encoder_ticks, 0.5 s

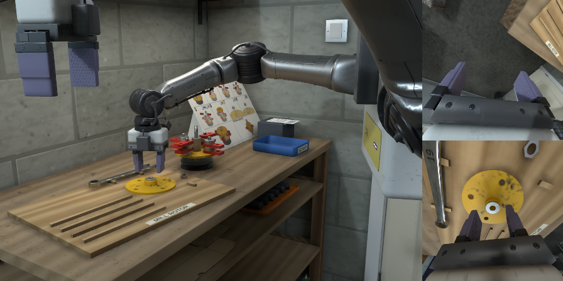R joints 97 31 -113 79 -80 73 -46, 617 -205 68, 0 0 -100, -100 -2 0, 49. L joints -32 137 37 91 129 -85 27, 516 346 352, 0 0 -100, 0 -100 0, 94. Torso joints 424. Base. Camera 214 846 404, 21 -95 -23, -98 -21 -1
3154,2402,766,2945,1137,2878,1522,49,1682,3612,2471,3082,3512,1081,2357,94,424,0,0,2048

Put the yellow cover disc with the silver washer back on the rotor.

3133,2403,765,2942,1125,2855,1517,49,1682,3612,2471,3082,3512,1081,2357,94,424,0,0,2048
